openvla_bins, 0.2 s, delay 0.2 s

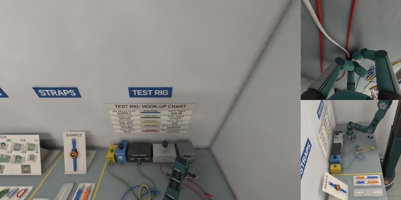R 169 577 708, -25 91 32, -70 6 -71, 20, tips 0 29 106, 12 7 136, -11 6 136. Base. Head 0 33. Camera 1668, 0 -84 -55

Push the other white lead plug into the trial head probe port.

128 125 126 125 126 131 10 128 128 128 128 128 128 128 128 128 128 128 128 128 128
